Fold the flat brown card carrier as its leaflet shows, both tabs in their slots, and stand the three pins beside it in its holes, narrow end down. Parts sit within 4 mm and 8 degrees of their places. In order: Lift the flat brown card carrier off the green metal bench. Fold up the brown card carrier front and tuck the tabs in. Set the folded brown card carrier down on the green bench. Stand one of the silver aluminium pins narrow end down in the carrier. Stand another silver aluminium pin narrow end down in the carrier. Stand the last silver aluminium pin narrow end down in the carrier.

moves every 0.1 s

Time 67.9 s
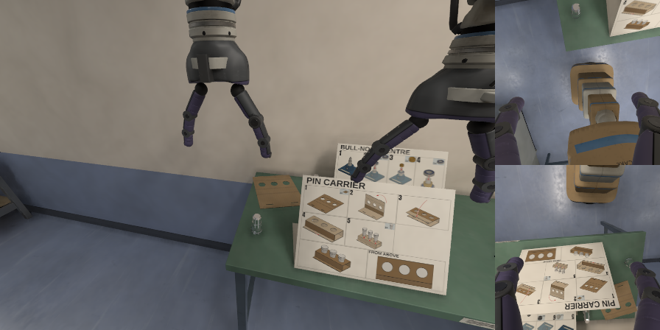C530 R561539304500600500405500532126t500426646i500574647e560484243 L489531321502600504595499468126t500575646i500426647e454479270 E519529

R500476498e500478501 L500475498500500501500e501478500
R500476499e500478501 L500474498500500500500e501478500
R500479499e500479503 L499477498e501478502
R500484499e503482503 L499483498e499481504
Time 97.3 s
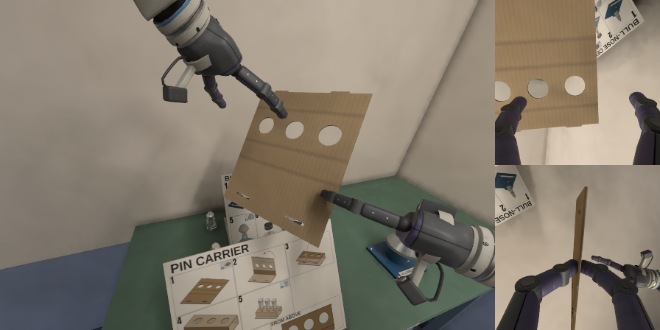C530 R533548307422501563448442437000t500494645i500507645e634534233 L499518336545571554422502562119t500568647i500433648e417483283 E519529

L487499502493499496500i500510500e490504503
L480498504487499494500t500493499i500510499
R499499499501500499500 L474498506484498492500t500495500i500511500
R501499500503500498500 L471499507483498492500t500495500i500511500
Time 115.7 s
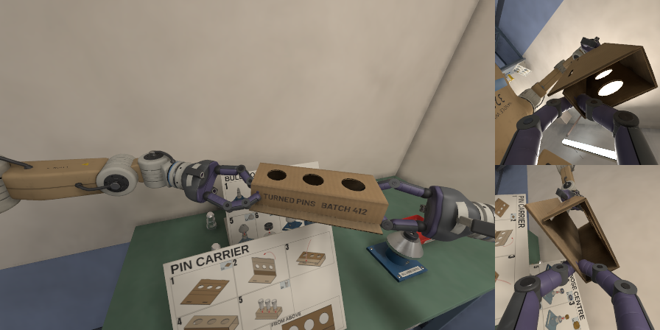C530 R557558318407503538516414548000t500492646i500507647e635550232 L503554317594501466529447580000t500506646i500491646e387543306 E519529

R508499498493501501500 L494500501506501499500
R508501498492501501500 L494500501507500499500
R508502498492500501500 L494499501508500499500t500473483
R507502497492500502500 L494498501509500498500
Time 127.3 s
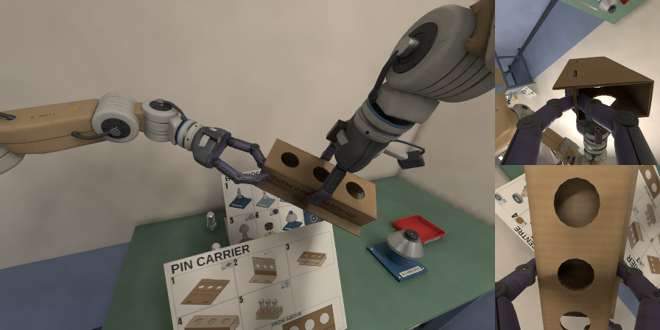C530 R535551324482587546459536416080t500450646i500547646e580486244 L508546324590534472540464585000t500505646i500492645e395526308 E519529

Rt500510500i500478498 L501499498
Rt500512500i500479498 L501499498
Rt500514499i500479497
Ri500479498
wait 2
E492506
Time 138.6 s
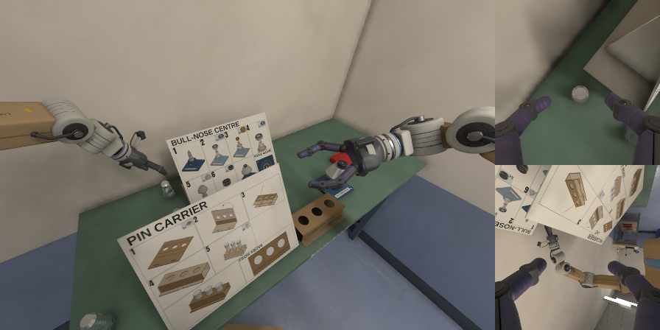C542 R535570327405531497506509401075t500454646i500545647e625548275 L413614369514589544596500471065t500541646i500460647e387528289 E503541

R486470489495505520500
R486470490495505520500 L501498498501500500500
R486472490496504518500 L500499498
R489478492497503514500
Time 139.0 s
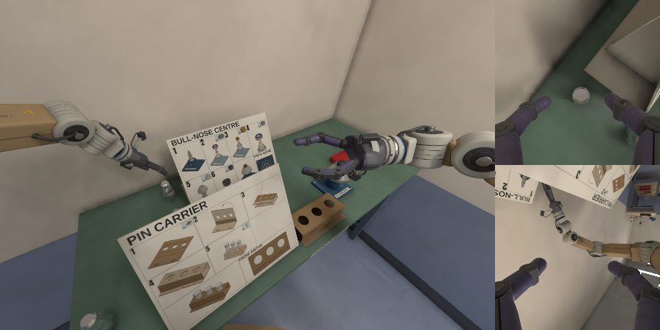C542 R529559324400509501499503400075t500454646i500545647e627558269 L413614369513588545596500470065t500541646i500460647e387528289 E503541

R493485494497502510500
R496493497498501506500
R498497498
hold
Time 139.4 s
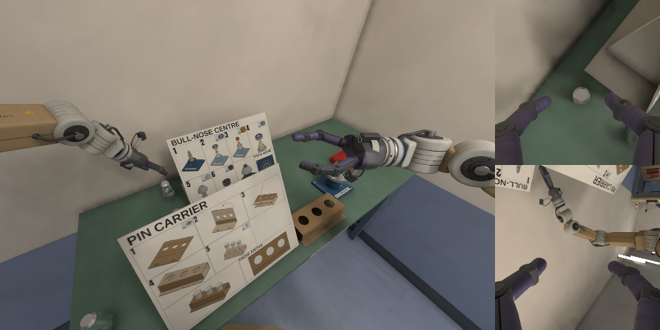C542 R528555323400500503497500400075t500454646i500545647e627561268 L413614369513588545596500470065t500541646i500460647e387528289 E503541

hold
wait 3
R499499498 L499498499
hold
hold
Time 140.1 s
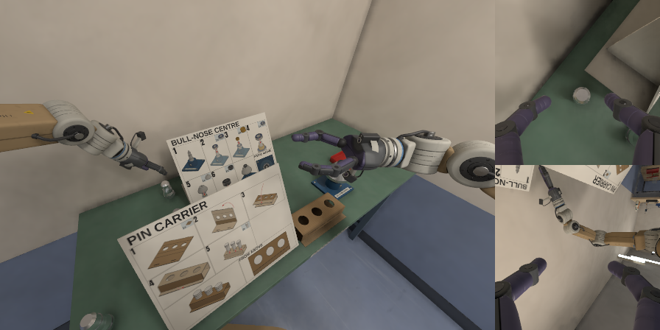C542 R527555322400500503497500400075t500454646i500545647e627561268 L413614369513588545596500470065t500541646i500460647e387528289 E503541

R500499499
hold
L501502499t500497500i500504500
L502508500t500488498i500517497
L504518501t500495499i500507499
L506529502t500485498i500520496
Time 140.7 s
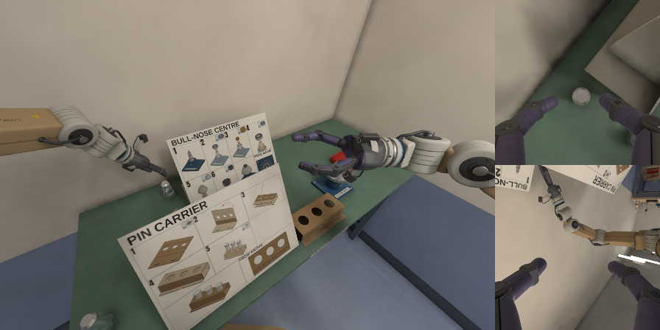C542 R527555323400500503497500400075t500454646i500545647e627561268 L413618370514588545596500470046t500533645i500470645e388531290 E503541

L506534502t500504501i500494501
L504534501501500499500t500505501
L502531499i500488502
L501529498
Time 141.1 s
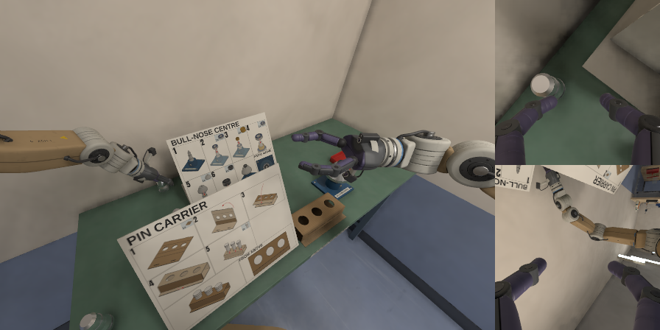C542 R527555323400500503497500400075t500454646i500545647e627561268 L415631371514588545596500470051t500535646i500468646e391540293 E503541

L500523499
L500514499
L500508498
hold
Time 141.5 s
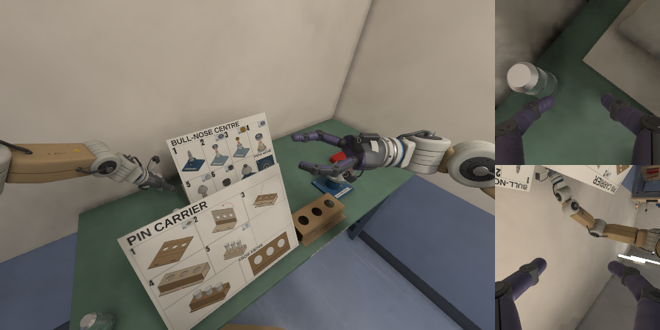C542 R527555322400500503497500400075t500454646i500545647e627561268 L415640371514588545596500471056t500536646i500464646e393545294 E503541

hold
hold
L499498498501498500500t500502500i500498500
L497497497502495500500
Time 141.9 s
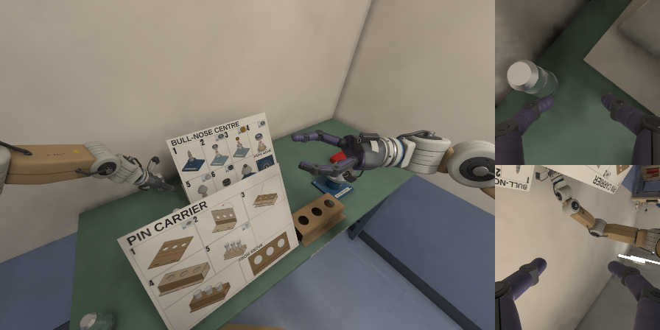C542 R527555323400500503497500400075t500454646i500545647e627561268 L415640371513588546596500472057t500537646i500463646e393545294 E503541

L494497496504490500500
L492497495506486500500
L491497495507483500500
L491496495508483499500
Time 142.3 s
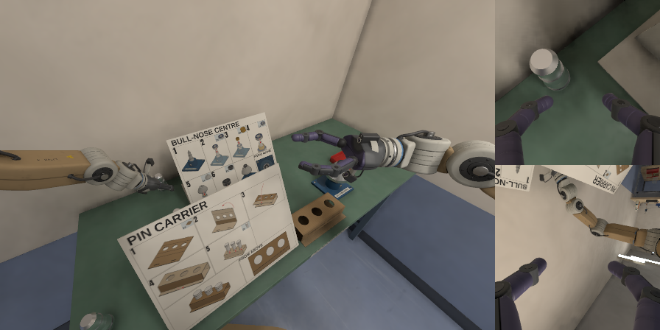C542 R527555323400500503497500400075t500454646i500545647e627561268 L412639370505584554599501490059t500538646i500463646e389546292 E503541

L491496494508483500500
L491496495508483500500e497509497
L492498500507485500500e500510499
L493500506505490500500
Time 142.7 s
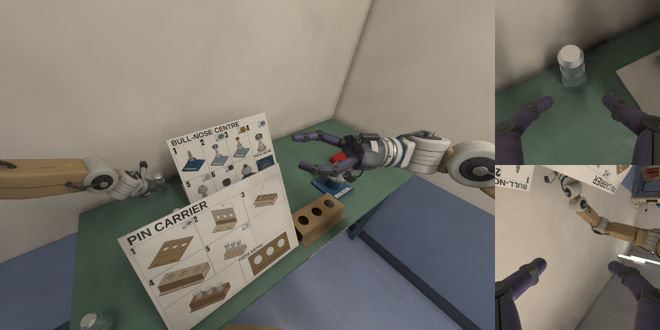C542 R527556323400500503497500400075t500454646i500545647e627561268 L407639369491578562599501513059t500538646i500462646e387548290 E503541

L494501514503494500500
L495503519
L496503521
L497502520
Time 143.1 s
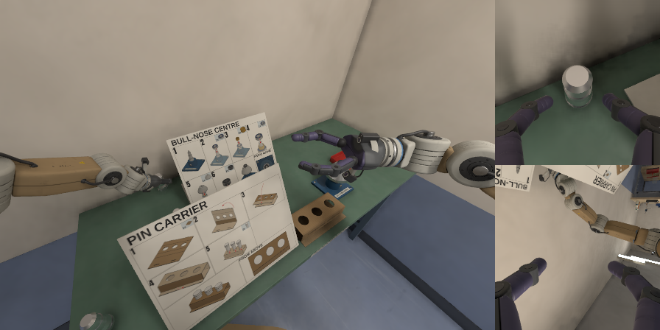C542 R527555323400500503497500400075t500454646i500545647e627561268 L405640378488577563598500519059t500538646i500462646e392551293 E503541

L498501515
L498500509
hold
L500499500
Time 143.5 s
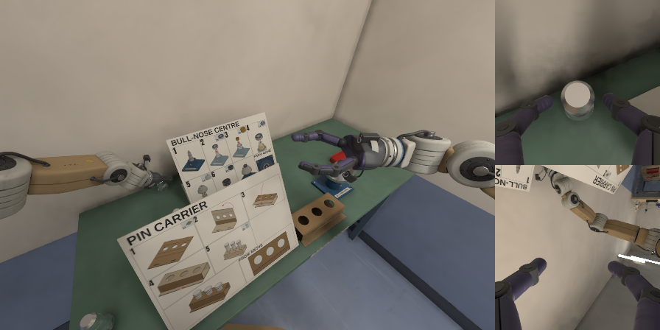C542 R527555322400500503497500400075t500454646i500545647e627561268 L404641381488576563598500519059t500538646i500462646e395553294 E503541

hold
hold
Lt500495500i500505500
hold
Lt500495500i500505500
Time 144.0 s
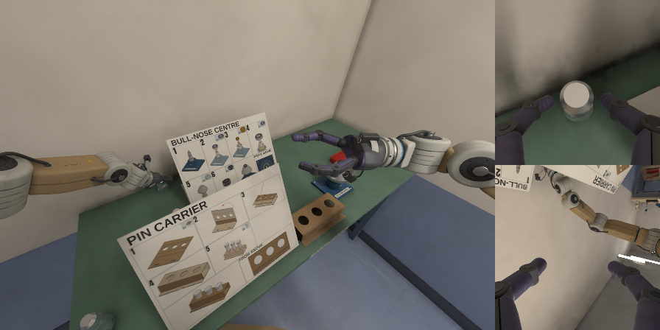C542 R527555323400500503497500400075t500454646i500545647e627561268 L404641381488576563598500519055t500536646i500464646e395553295 E503541

Lt500495500i500505500
Lt500495500i500505500
Lt500495500i500505500
Lt500495500i500505500
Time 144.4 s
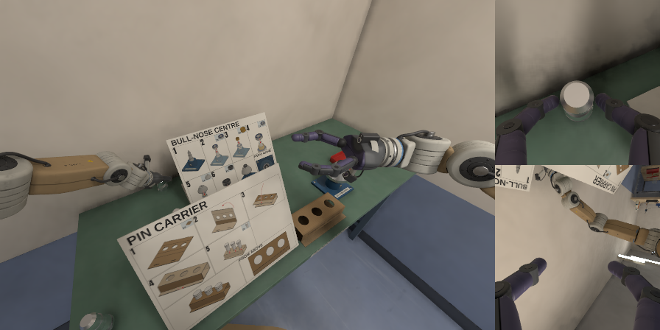C542 R527555323400500503497500400075t500454646i500545647e627561268 L404641381488576563598500519042t500529646i500471647e395553295 E503541

Lt500495500i500505500
Lt500495500i500505500
Lt500495500i500505500
Lt500501500i500505500
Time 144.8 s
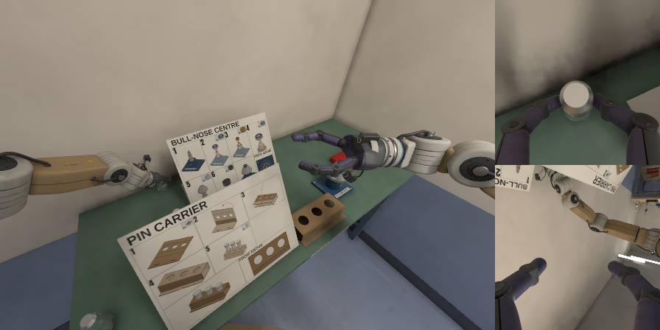C542 R527555323400500503497500400075t500454646i500545647e627561268 L404641381488576563598500519032t500525646i500476647e395553295 E503541

Lt500495499i500508498
Lt500484494i500523491
Lt500474489i500534483
Lt500473488i500537481
Lt500473488i500537481
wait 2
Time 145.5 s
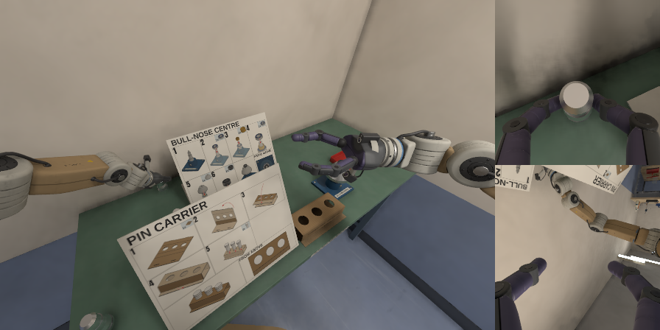C542 R527555322400500503497500400075t500454646i500545647e627561268 L404641381488576563598500519028t500523645i500478646e395553295 E503541

L500492497
L500485495
L501475491500500499500
L502466486500500498500
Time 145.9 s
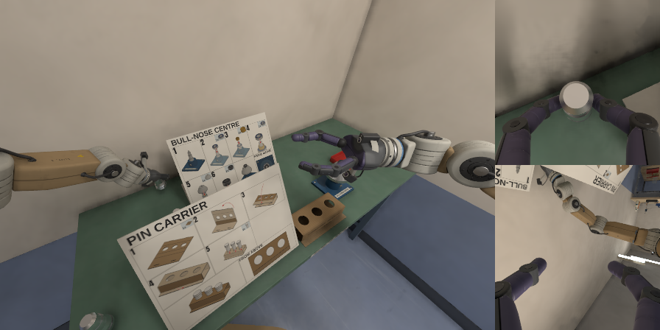C542 R527555322400500503497500400075t500454646i500545647e627561268 L405635379488576563598499519028t500522645i500478646e392550293 E503541

L503459479500501494500
L504455473500501491500
L504454469500502489500
L505453467500502488500
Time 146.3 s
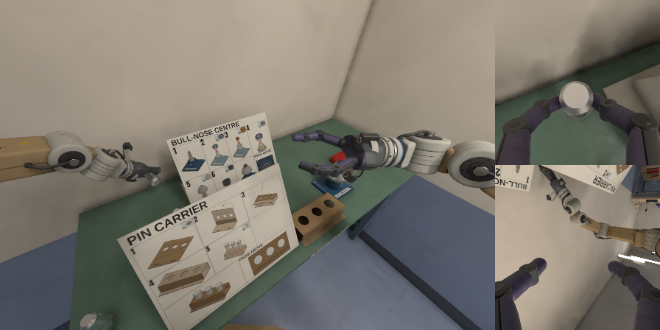C542 R527555322400500503497500400075t500454646i500545647e627561268 L406619370497577564598489517028t500522645i500478646e379539283 E503541

L506453467500502486500
L508454468500502486500
L511455470500502485500
L513458472500502484500
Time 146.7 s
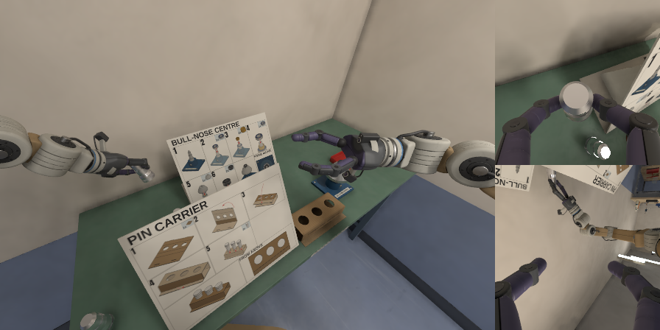C542 R527555323400500503497500400075t500454646i500545647e627561268 L411599356516574565593467514028t500522645i500478646e368534268 E503541

L516459474500503482500
L519461476500503481500
L521463478501503480500
L522464478501503480500
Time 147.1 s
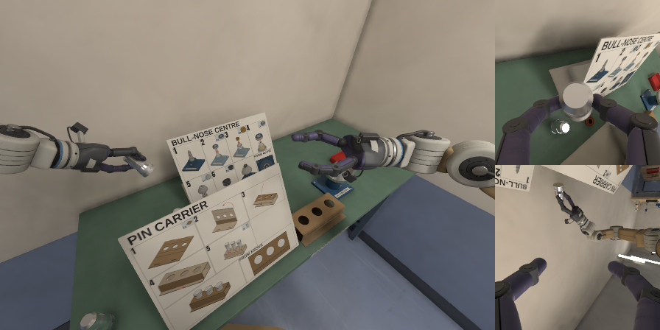C542 R527555323400500503497500400075t500454646i500545647e627561268 L418585347535568565584446511028t500522645i500478646e362535256 E503541

L522464479501503480500
L524465479500503480500
L528468480500503481500
L533471482501504481500
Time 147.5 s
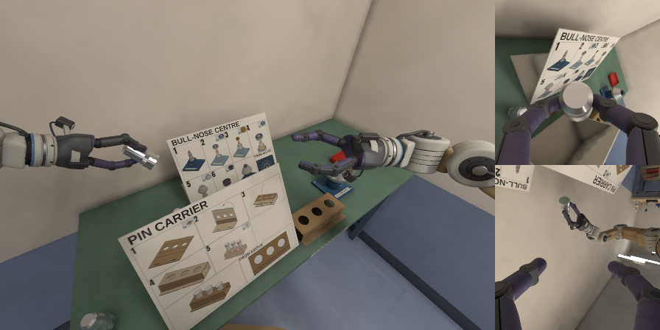C542 R527555323400500503497500400075t500454646i500545647e627561269 L428571339554554564566425508028t500522645i500478646e360537248 E503541

L538477484501503482500
L544482485501503483500
L549486487501503484500
L553489489501503484500e507496522
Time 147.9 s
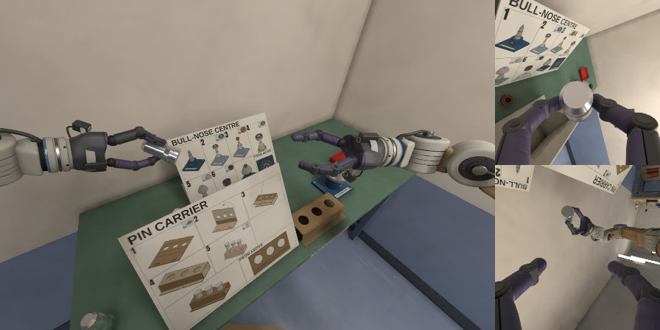C542 R527555323400500503497500400075t500454646i500545647e627561269 L449563333570537562544410504028t500522645i500478646e360538250 E503541

L555490489501502484500e509496529
L555491489501502484500e513498535
L554492488501502484500e518501540
L555491488501502484500
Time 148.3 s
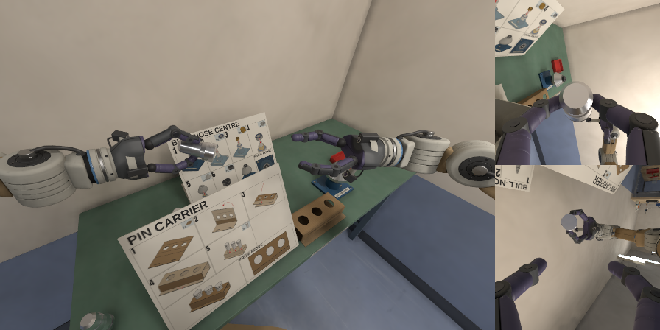C542 R527555323400500503497500400075t500454646i500545647e627561269 L472559330578519560523403502028t500522645i500478646e365537263 E503541

L555491489501503484500
L554492490501503485500
L553493490501502487500
L547494491501501490500
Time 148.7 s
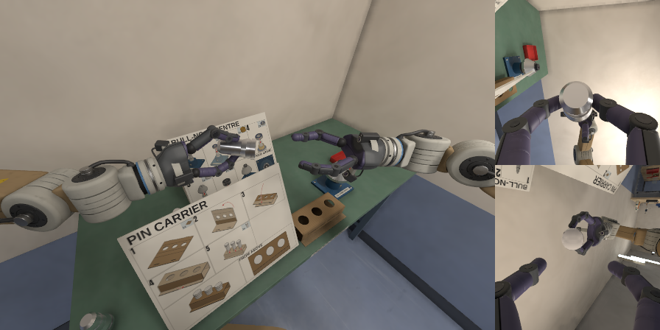C542 R527555323400500503497500400075t500454646i500545647e627561268 L494556326582503557504400501028t500522645i500478646e378544282 E503541

L535496493501500494500e534517528
L525498495
L512498497
hold
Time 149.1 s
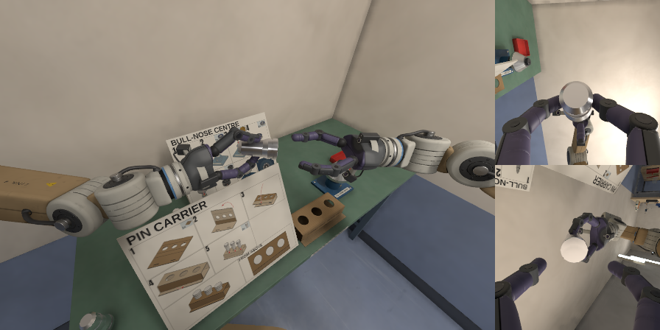C542 R527555323400500503497500400075t500454646i500545647e627561268 L503556325582500558500400500028t500522645i500478646e388549291 E503541

hold
hold
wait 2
L499500499
hold
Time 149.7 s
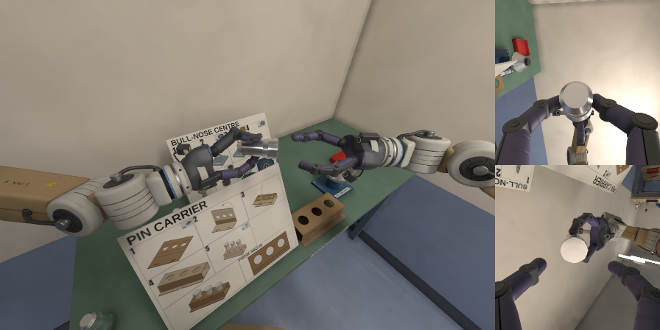C542 R527555323400500503497500400075t500454646i500545647e627561268 L503556325582500558500400500028t500522645i500478646e388549291 E503541

hold
hold
R492500499500502500500t500505500i500495500
R484500501500504500500
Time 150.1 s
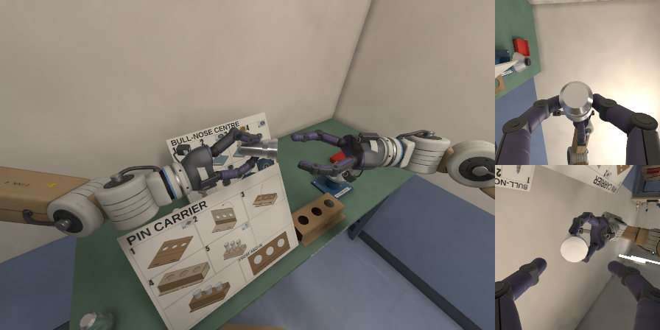C542 R527555323400500503497500400075t500454646i500545647e627562269 L503556325582500558500400500028t500522645i500478646e388549291 E503541

R476500502500504500500i500495500
R471500502500504500500t500505500i500495500
R471500502i500495500
R474499501t500512498i500482497
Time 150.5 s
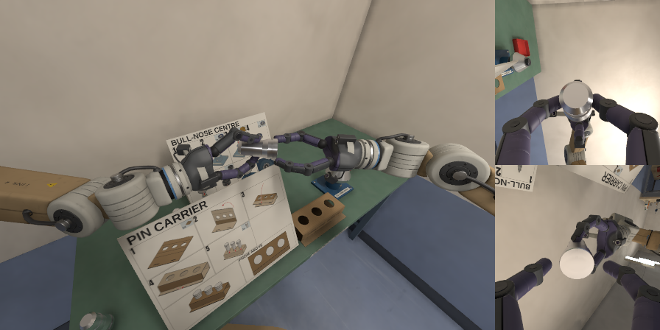C542 R515556324400500508492500400060t500461646i500538647e622565273 L503556325582500558500400500028t500522645i500478646e388549291 E503541

R482498500t500504499i500493499
R489499500t500498500i500503500
R495499499t500495501i500508501
hold
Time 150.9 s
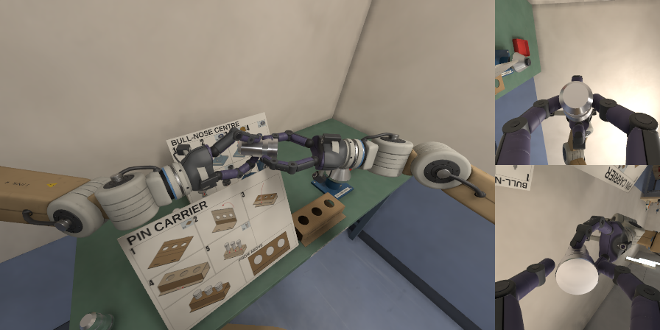C542 R510556325400500509491500400054t500463646i500535646e619566276 L503556325582500558500400500028t500522645i500478646e389549291 E503541

hold
Rt500505500i500495500
Ri500495500
Rt500505500
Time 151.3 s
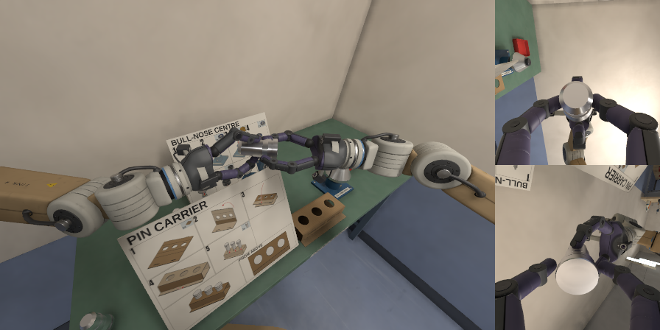C542 R510556325400500509491500400049t500467646i500532646e619566276 L503556325582500558500400500028t500522645i500478646e388549291 E503541

Rt500505500i500495500
Rt500505500i500495500
Rt500505500
Rt500505500i500496500
